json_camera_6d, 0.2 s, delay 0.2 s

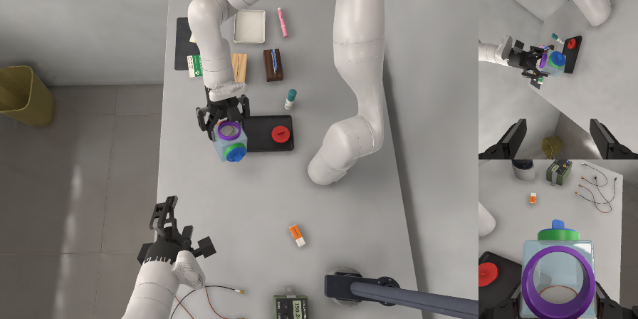R -35 -77 873, 9 76 65, -92 31 -24, 74. L -129 124 703, 9 -57 82, 28 80 53, 85. Camera 971, 0 -29 -96
{"right": {"position": [-0.035, -0.077, 0.873], "rotation": [0.387, 0.571, -0.724, -0.918, 0.313, -0.245], "gripper": 0.074}, "left": {"position": [-0.129, 0.124, 0.703], "rotation": [0.955, -0.187, -0.230, 0.284, 0.802, 0.526], "gripper": 0.085}}

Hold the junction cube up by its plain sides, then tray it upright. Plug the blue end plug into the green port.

{"right": {"position": [-0.020, -0.094, 0.883], "rotation": [0.610, 0.508, -0.608, -0.769, 0.564, -0.300], "gripper": 0.065}, "left": {"position": [-0.129, 0.124, 0.703], "rotation": [0.955, -0.187, -0.230, 0.284, 0.802, 0.526], "gripper": 0.085}}
